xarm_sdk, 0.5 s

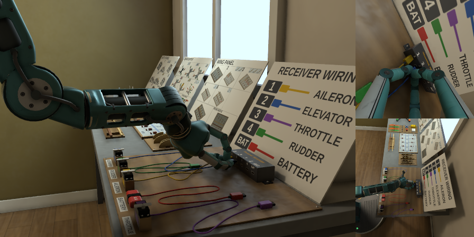R 623 82 32, 84 -5 -53, 22 -87 43, 3, tips 0 -14 152, 0 0 144, -13 8 152. Camera 176 -621 301, 40 90 -20, 91 -41 -1
arm.set_servo_cartesian([622.9, 82.1, 31.9, 141.0, -46.5, 44.9])
arm.set_gripper_position(17)
arm.move_thumb(0.0, -13.6, 152.1)
arm.move_index(-0.4, -0.2, 144.4)
arm.move_middle(-13.2, 7.6, 151.6)

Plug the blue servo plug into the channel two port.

arm.set_servo_cartesian([628.3, 81.2, 30.4, 141.0, -46.5, 44.8])
arm.set_gripper_position(0)
arm.move_thumb(0.0, -0.6, 145.8)
arm.move_index(-2.5, -1.3, 143.2)
arm.move_middle(0.9, -1.5, 143.4)
